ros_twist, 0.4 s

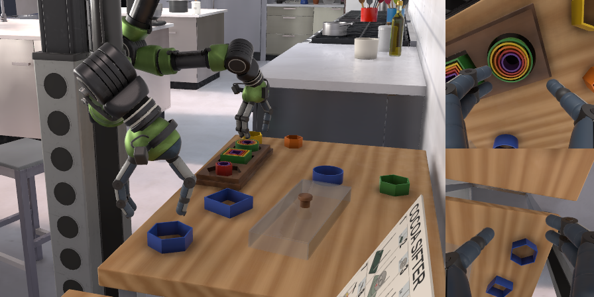R 289 -472 967, 0 1 -100, -96 -26 0, 68, tips 0 -43 145, 12 42 147, -12 42 147. L 274 283 904, 0 0 -100, 46 89 0, 73, tips 0 45 145, 12 -45 147, -12 -44 147. Base. Camera 653 -1268 1336, -28 91 -29, 96 30 0

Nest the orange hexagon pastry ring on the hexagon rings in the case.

right_twist: {linear: {x: 0.001, y: 0.000, z: -0.001}, angular: {x: 0.00, y: 0.00, z: 0.00}}
right_gripper: {position: 0.069}
right_thumb: {thumb_x: 0.000, thumb_y: 0.000, thumb_z: 0.000}
right_index: {index_x: 0.000, index_y: 0.000, index_z: 0.000}
right_middle: {middle_x: 0.000, middle_y: 0.000, middle_z: 0.000}
left_twist: {linear: {x: 0.141, y: 0.110, z: -0.011}, angular: {x: -0.01, y: -0.01, z: 0.72}}
left_gripper: {position: 0.062}
left_thumb: {thumb_x: 0.000, thumb_y: -0.003, thumb_z: 0.000}
left_index: {index_x: 0.000, index_y: 0.006, index_z: 0.000}
left_middle: {middle_x: 0.000, middle_y: 0.006, middle_z: 0.000}
cmd_vel: {linear: {x: 0.000, y: 0.000}, angular: {z: 0.000}}
